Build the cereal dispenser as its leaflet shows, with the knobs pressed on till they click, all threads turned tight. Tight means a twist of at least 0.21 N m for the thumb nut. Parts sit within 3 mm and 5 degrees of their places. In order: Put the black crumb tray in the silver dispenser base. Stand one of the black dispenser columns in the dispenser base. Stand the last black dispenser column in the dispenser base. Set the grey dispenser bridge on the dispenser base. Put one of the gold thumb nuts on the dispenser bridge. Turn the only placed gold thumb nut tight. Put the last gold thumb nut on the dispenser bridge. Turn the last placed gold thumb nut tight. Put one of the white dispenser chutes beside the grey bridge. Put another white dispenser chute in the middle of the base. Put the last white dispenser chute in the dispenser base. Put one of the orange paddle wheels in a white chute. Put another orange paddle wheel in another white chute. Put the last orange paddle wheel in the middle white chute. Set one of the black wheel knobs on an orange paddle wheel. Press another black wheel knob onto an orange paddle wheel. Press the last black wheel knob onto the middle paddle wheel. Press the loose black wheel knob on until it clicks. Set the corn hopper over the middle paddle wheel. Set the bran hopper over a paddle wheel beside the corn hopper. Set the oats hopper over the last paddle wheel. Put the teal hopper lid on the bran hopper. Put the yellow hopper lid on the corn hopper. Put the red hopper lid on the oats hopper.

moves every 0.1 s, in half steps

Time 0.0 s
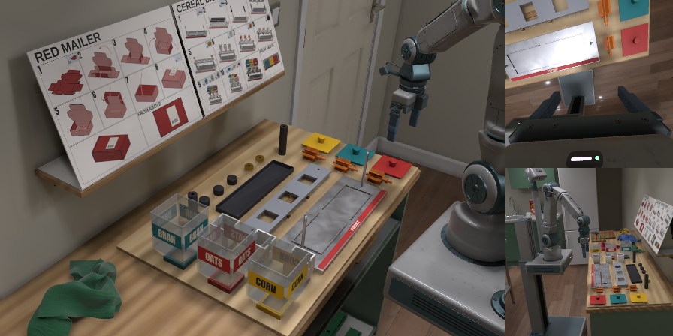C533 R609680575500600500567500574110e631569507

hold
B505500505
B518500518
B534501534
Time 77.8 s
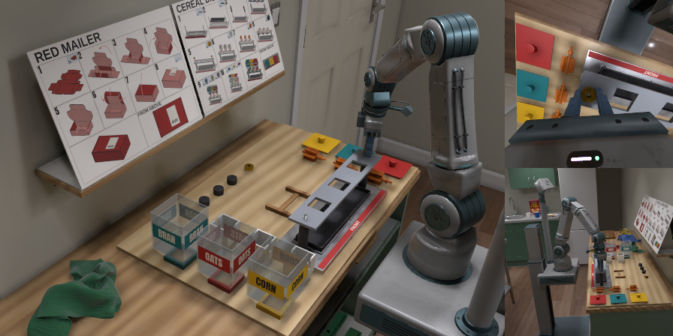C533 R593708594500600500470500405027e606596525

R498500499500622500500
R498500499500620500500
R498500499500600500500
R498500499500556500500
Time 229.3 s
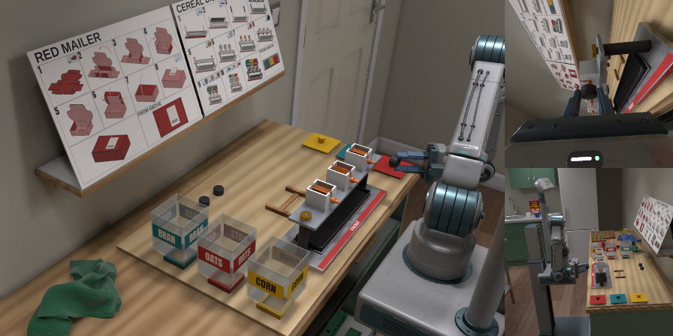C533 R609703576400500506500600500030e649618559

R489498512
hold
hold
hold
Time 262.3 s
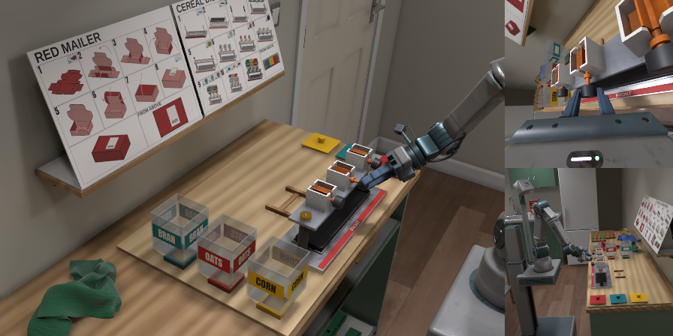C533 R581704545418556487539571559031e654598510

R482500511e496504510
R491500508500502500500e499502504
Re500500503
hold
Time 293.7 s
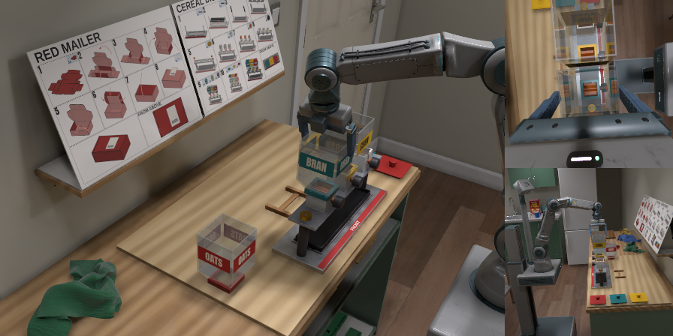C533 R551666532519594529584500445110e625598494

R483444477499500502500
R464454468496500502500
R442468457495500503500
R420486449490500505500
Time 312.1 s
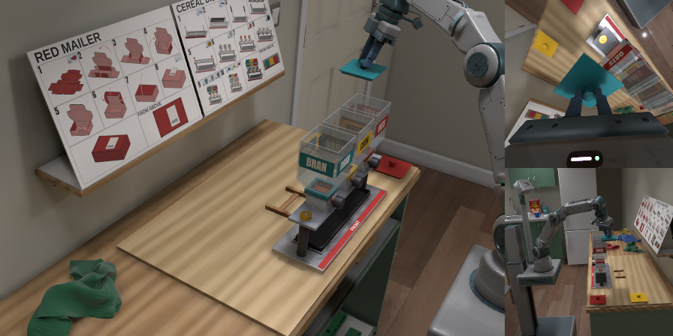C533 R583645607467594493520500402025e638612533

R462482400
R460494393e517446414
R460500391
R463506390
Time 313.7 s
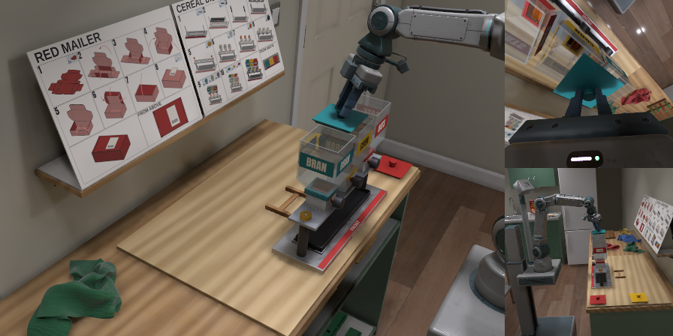C533 R559651545466594493520500402025e644593490

R487500478
R473502458498500499500
R464502441
R463504441
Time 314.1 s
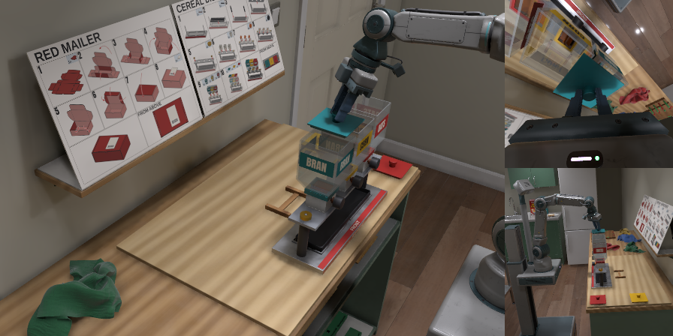C533 R555652538467594493520499402025e644593488

R474510456
R484518473
R492522491
R498522499
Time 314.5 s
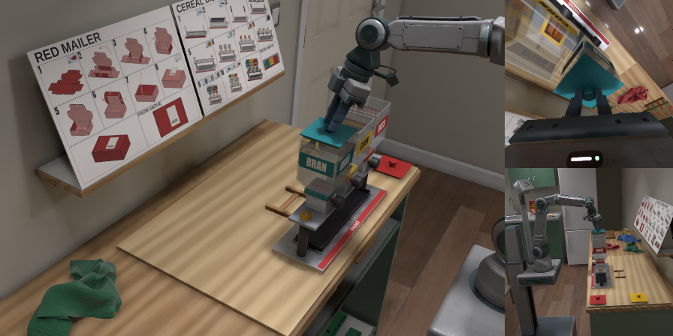C533 R551655532467594493520499402025e643593487

R502514501
hold
hold
hold
R500504500
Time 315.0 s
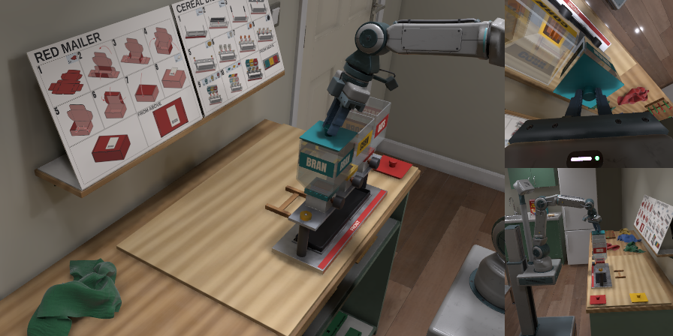C533 R551657532467594493520499402025e643593487

R500510500
hold
R500504500
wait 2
R500500500500500500500
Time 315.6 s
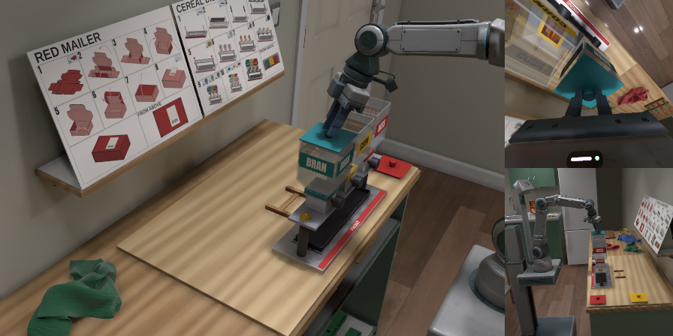C533 R551658531467594492520499402024e643593488

hold
hold
hold
R500500500500500500517
hold
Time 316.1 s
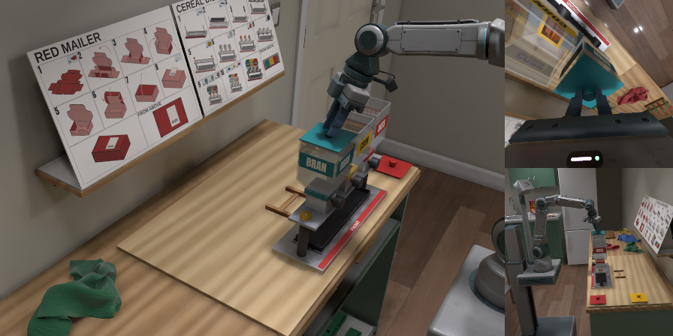C533 R551658531467594492520498402029e643593488

hold
hold
R504492501
R510470504503500500500
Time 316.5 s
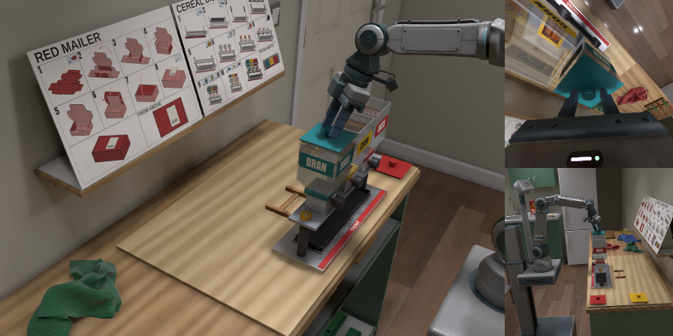C533 R551657532467594492520498402041e643593487

R519454514502502501500
R525454538503504503500
R526468568502506504500
R526484597502508507500
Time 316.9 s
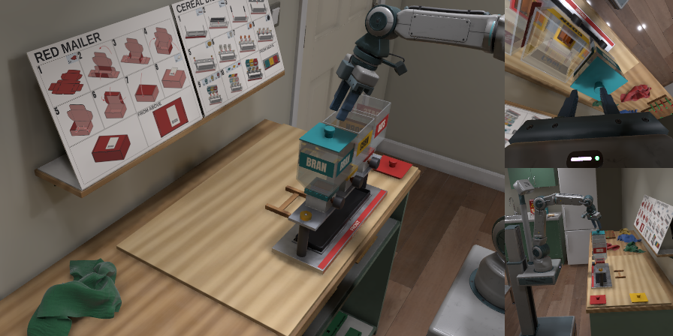C533 R556649541464593494517501401041e645592487

R526496613502510507506
R529500621503512508500
R528500620502512510500
R528498620502510510500
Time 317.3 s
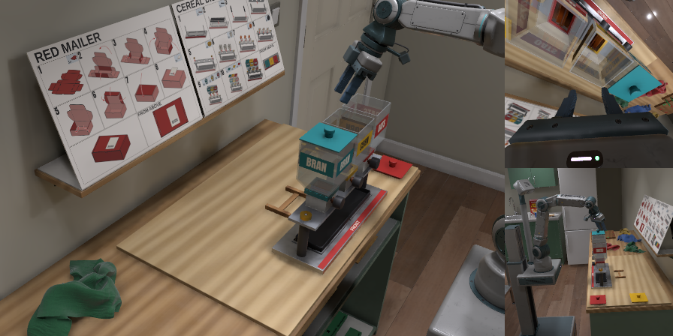C533 R562648565459591499509503400047e643594496

R528500620502510510500
R526500619503510508500
R526500619502512510500
R528498620502512510500
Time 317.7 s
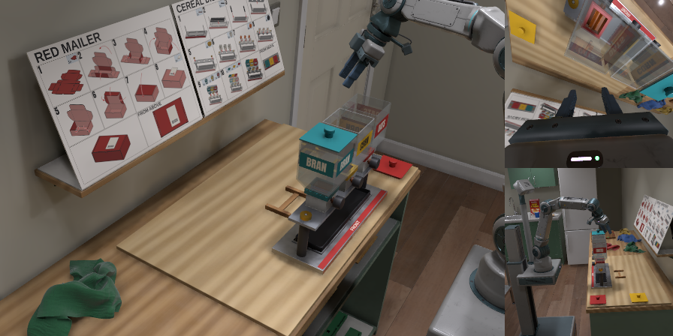C533 R567648588453588503501504400047e641598509

R529502619502512510500e501534578
R527506614502510510500
R526516607502510510500
R521528601502510510500
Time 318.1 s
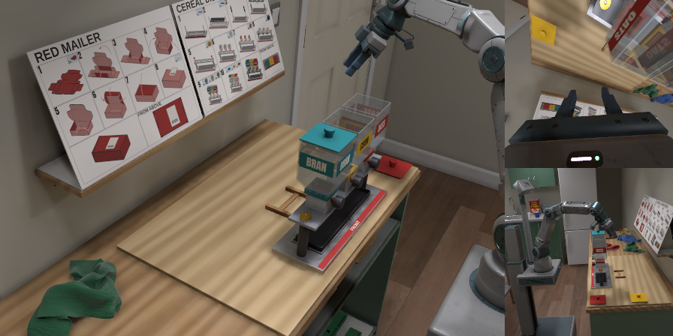C533 R573650611448585507494505400047e641606525

R519544591502510510500
R520558584501510511500
R518572577501512511500
R514586568501512511500
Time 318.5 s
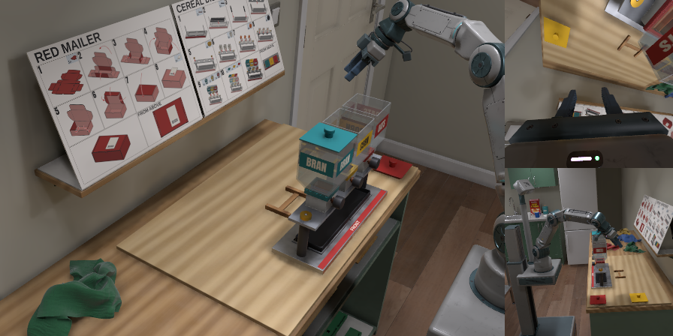C533 R577663628443581512486505401047e641615537

R511596560501510511500
R512602556501510511500
R512604556502510510500
R511606555502510510500
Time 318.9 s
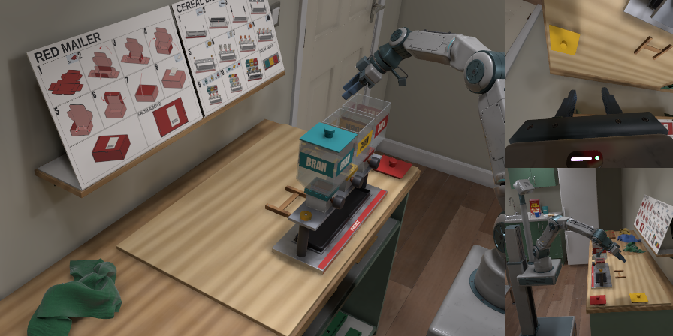C533 R579683639438577516480504402047e643623546

R511606555501510511500
R512606553501510511500e522566554
R514604554501508511500e522574554
R512604556501508511500
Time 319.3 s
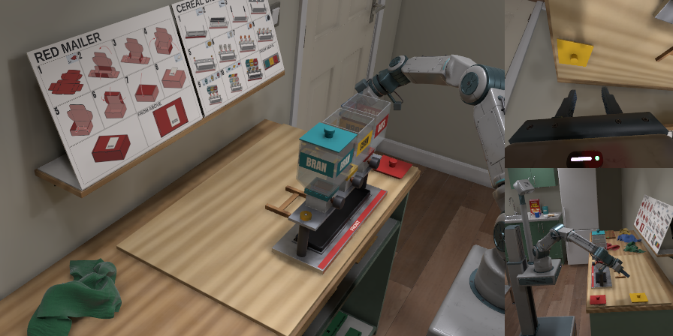C533 R582705650433572520474502404047e647636556

R509602553499508513500
R500596548499508510500
R494582540499506507500
R479564530502504504500
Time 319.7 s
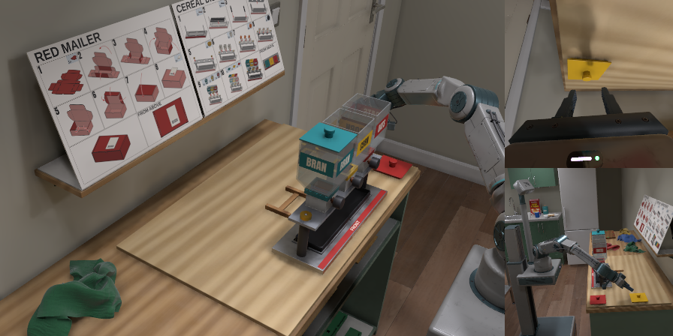C533 R582723659430568522469500405047e647653565

R473544519
R481520507
R493506502
hold
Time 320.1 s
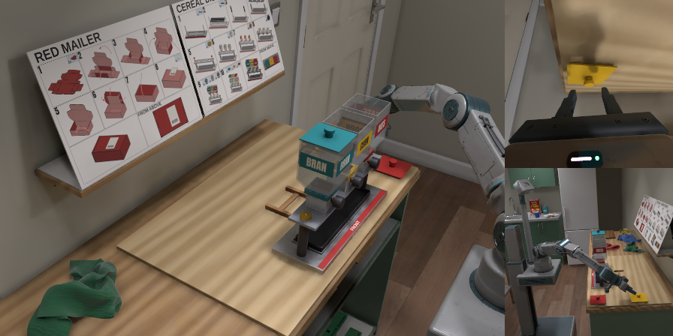C533 R578727661430567524469500405047e644660567

hold
R486516504
R472532508499502502500
R461544511
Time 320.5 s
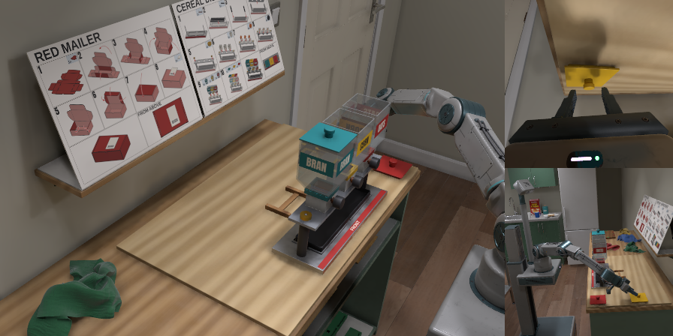C533 R575732662429567524468500405047e642663568

R463538512
R470528511
R476522509
R488512505
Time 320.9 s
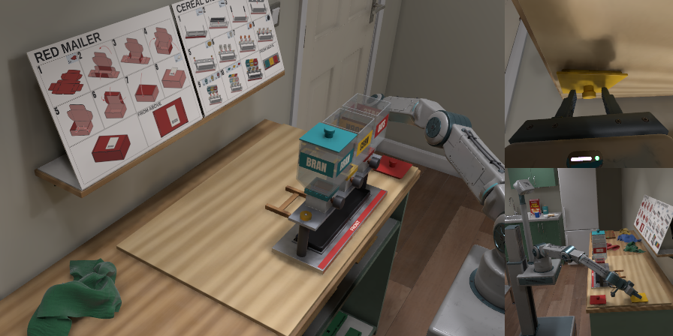C533 R569737664429567524468500405047e637674569

hold
hold
R500498500500500500468
R500500500
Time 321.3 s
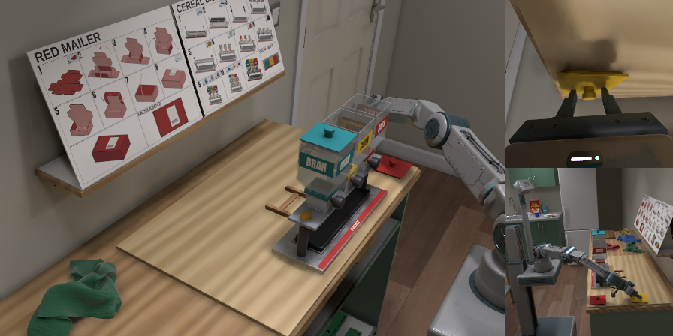C533 R569737664429567524468500405030e636675569

hold
hold
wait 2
R500476497
R500450494
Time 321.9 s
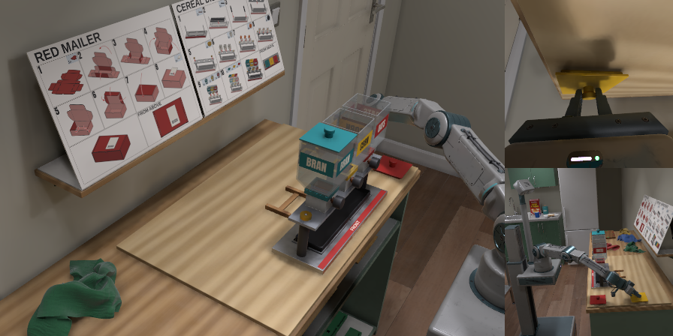C533 R569735664429567524468500405024e636674569

R502416486
R503404476
R504390469
R502386464
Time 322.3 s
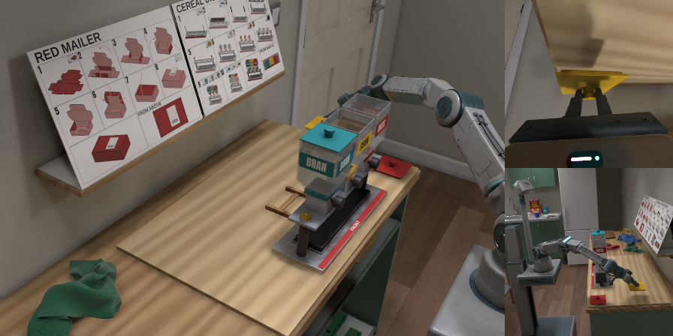C533 R569715659430567524468500405024e639656565

R502386464
R502386464
R502386464
R503384463
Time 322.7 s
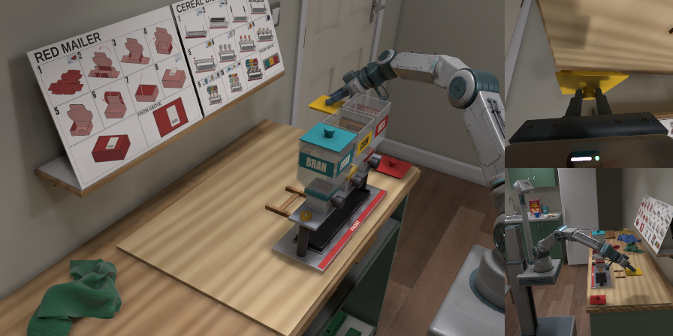C533 R570692652429567524468500405024e640639557

R503384463
R502386464
R502386464
R502386464e506456466
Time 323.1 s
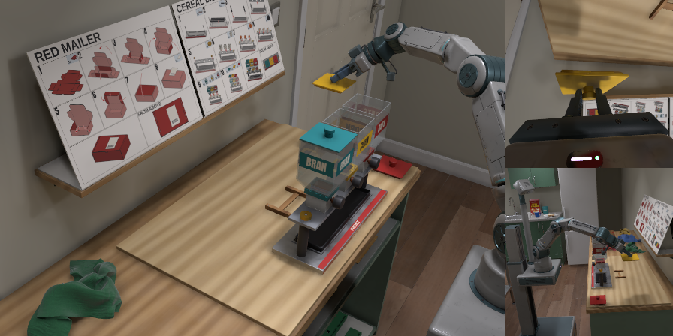C533 R570669645430567524468500405024e641626549

R503386463
R503392460
R502406449
R504422437
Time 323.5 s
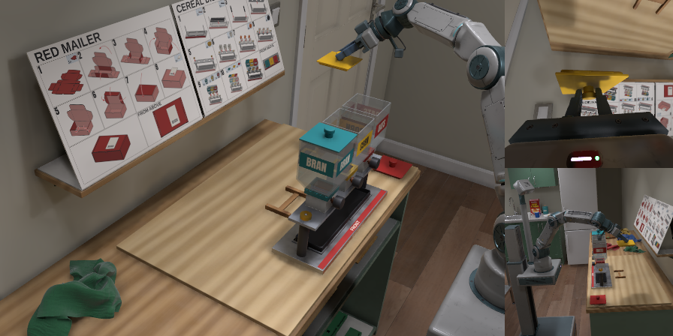C533 R571649636430567524468500405024e642618541

R508442424
R508458412
R507478397
R508490387
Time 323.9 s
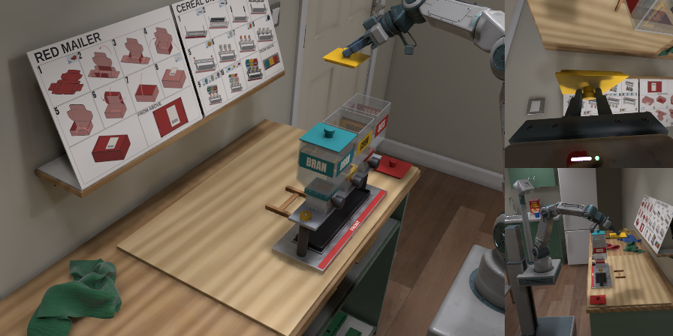C533 R572641617429566524467500405024e646605524

R511502382
R509508380
R509518383
R509524386
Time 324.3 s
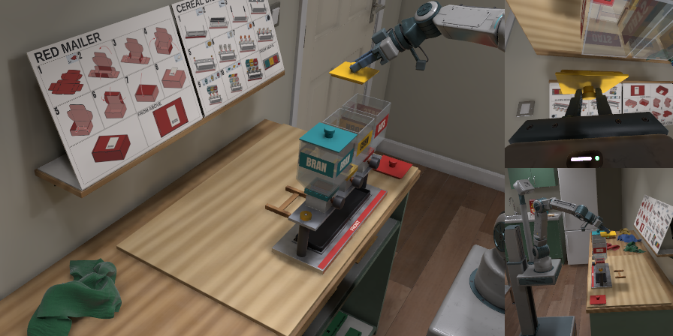C533 R574644594429566524467500406024e650595501

R509532386
R507532389
R501528405
R492520427
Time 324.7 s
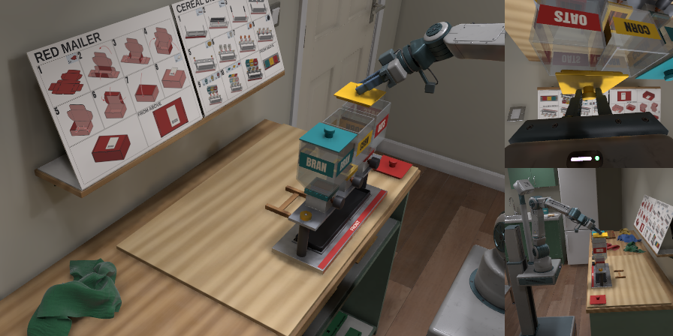C533 R575649573429566524467500405024e651592482

R493512459
hold
hold
hold
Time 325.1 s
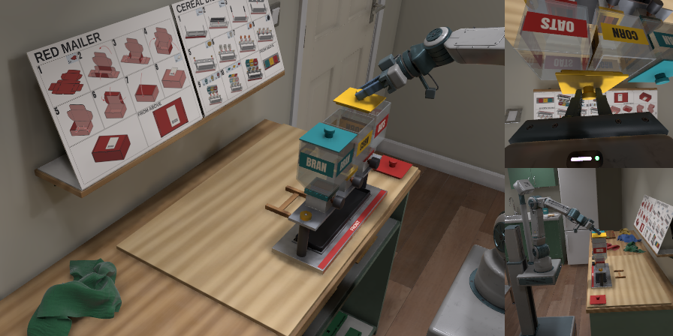C533 R574650570429567524468499405024e651591477

R500500500
R494500489
R482502469
R471504448
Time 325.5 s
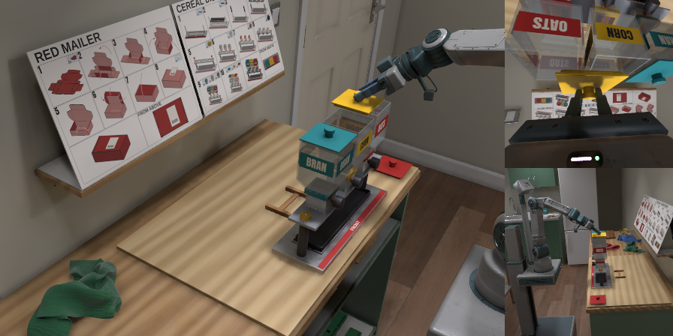C533 R572651566429567524467499405024e652591476

R466506436
R471512445
R481518464
R490524484
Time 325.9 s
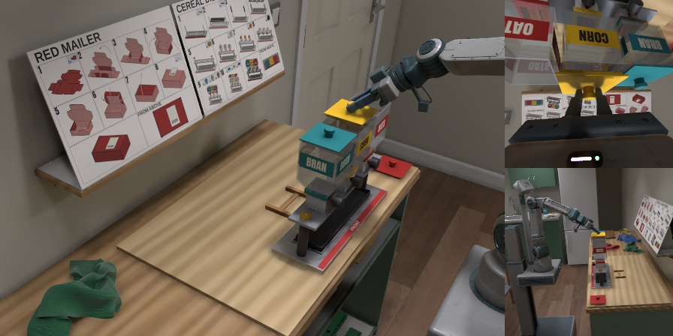C533 R567653557429566524467500405024e652592470

R497524495
R500518497
R500508500
hold
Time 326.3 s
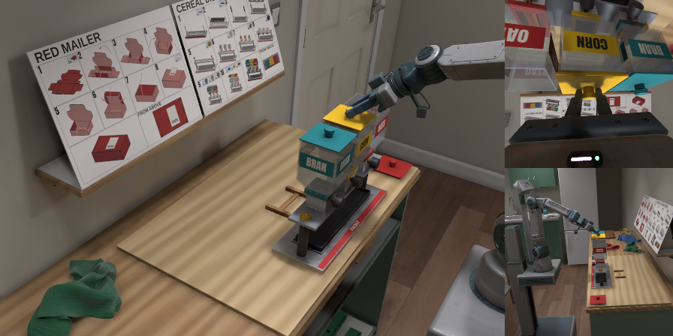C533 R566656556429566524468500405024e652592470

hold
hold
R500506500
R500510500
hold
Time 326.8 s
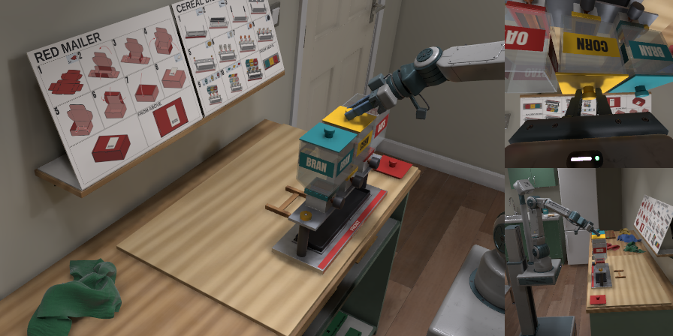C533 R566658556429567524468500405024e652592471

hold
hold
R500502500
R500504500
hold
hold
R499504502
R497504500
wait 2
R500500500
hold
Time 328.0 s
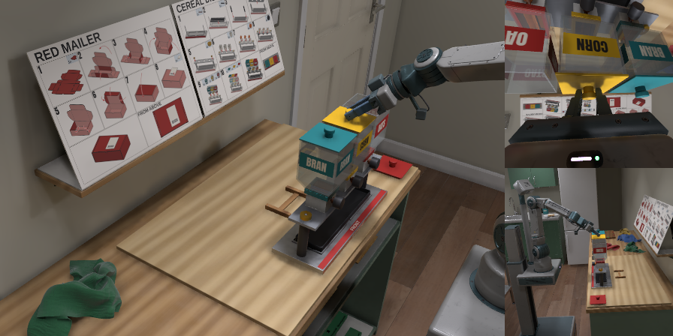C533 R566658556429566524468500405024e652592471

hold
hold
R499500502500500500517
hold
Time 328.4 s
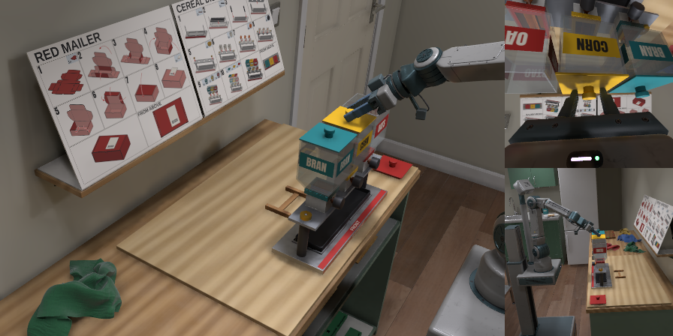C533 R566658556429566524468500405041e652592471

hold
hold
R507494498
R524482491
R539470495501500498500
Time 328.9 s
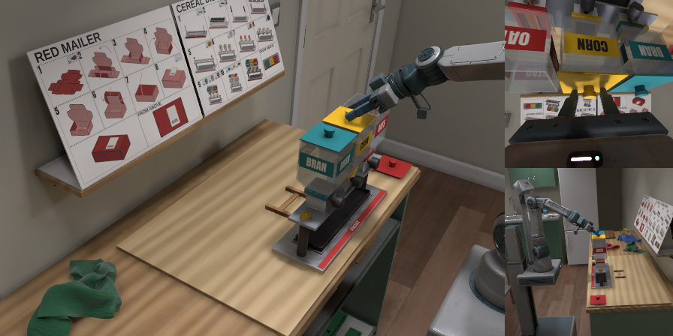C533 R568657556429566524468499405041e653592469

R552470514500500494500
R558478543499498489500
R563492574499496483500
R564500591497494479507
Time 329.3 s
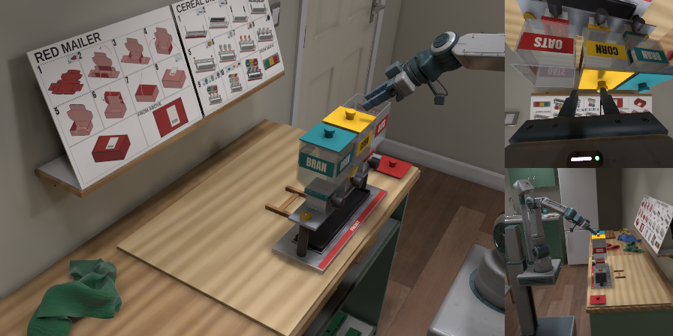C533 R579652562433571523469502405041e653592470

R566506600496496478500
R566506600497496479500
R568504599499494477500
R565504596499494477500
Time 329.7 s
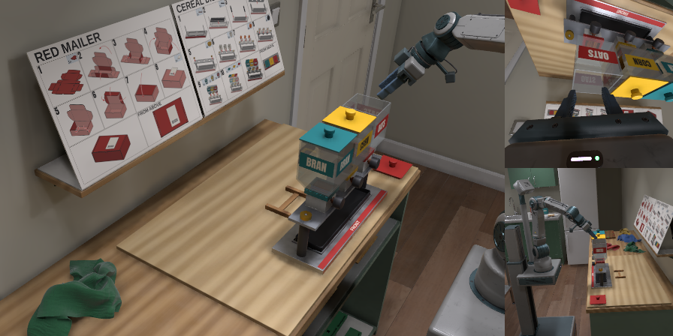C533 R592653582444581519473504404048e652592488

R563508598497494479500
R561516591497496479500
R558528583497494479500
R550546573497494479500
